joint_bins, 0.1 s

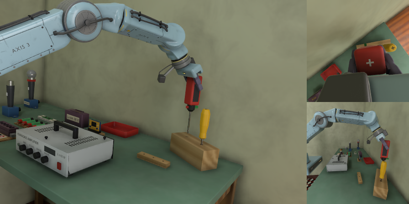R joints 22 53 10 45 -32 56 1, 801 -261 264, 52 -26 -81, -45 -89 0, 41. Torso joints 480. Base. Camera -45 -663 352, 82 55 -18, 57 -82 10

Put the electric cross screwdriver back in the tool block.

128 128 128 131 129 124 130 113 128 128 128 128
